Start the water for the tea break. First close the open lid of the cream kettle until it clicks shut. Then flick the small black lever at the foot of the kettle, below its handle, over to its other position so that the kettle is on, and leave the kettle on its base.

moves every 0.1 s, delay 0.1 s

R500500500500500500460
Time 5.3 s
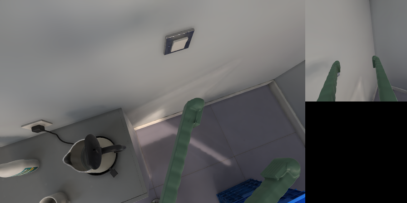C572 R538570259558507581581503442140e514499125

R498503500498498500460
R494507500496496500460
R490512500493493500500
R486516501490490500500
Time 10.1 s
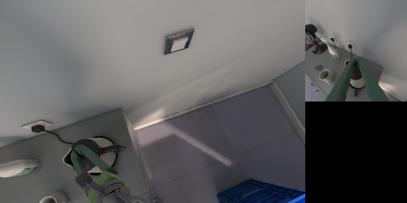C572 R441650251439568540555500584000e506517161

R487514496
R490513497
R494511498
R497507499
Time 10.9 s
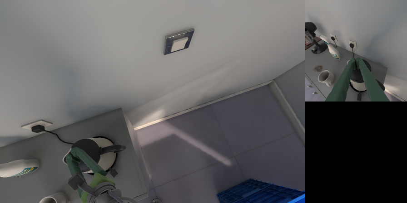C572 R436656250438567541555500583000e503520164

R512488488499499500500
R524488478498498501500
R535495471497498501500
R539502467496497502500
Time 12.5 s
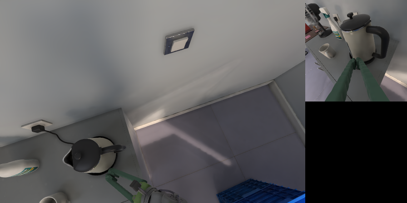C572 R459702230430567523545516588000e518551192

R500515500
R500511500
R500509501
R500506500
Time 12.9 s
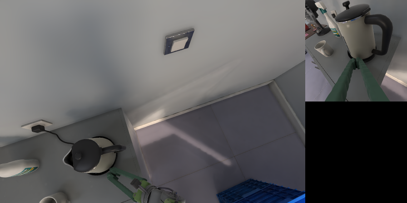C572 R459707230430567524545516588000e517556195

hold
R500500500
hold
hold
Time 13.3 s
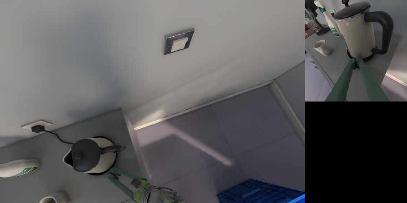C572 R459708230430568524545516588000e517557195

hold
R502488498
R506475496500500500540
R514466491500500500540
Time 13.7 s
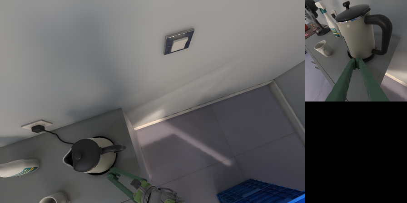C572 R460702229430568524546515588000e518551193

R521464486500500500540
R526463483500500500540
R529463481500499500540
R528466482499499500540
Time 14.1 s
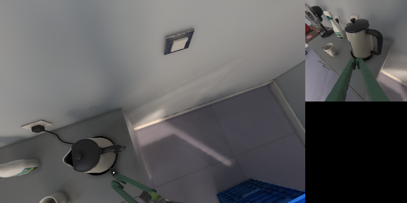C572 R471686222431568525546514588010e527535182

R524470484499499501540
R518478488499499501540
R512485492499499500540
R506493496499499500540
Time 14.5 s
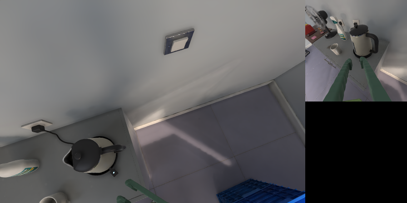C572 R479676216431568525546515588045e533526173

R502498499500500500540
R500501500500500500540
R499501500500500500540
R500500500500500500540
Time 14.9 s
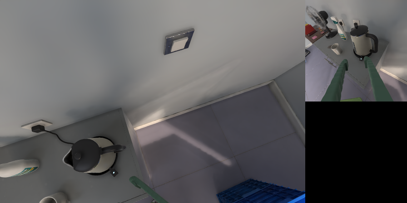C572 R480675216431568525546515588081e533526173

R500500500500500500540
R500500500500500500540
R500500500500500500540
R500500500500500500532
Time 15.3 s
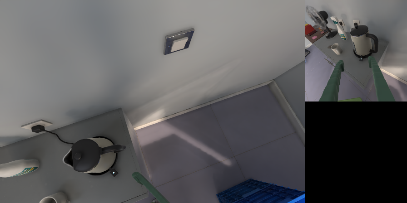C572 R480675216431568525546515588117e533526172

hold
hold
hold
hold
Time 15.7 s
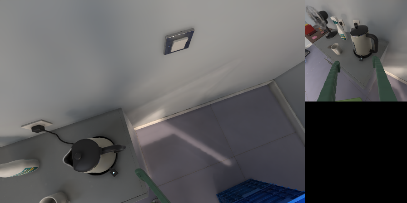C572 R480675216431568525546515588140e533526172

hold
hold
hold
hold
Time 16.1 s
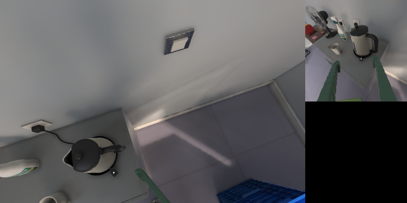C572 R480675216431568525546515588140e533526173

hold
hold
hold
hold
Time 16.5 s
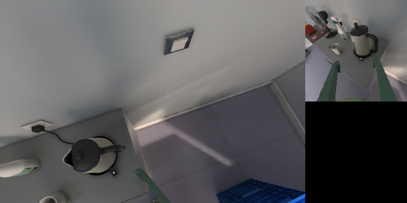C572 R480675216431568525546515588140e533526173

done
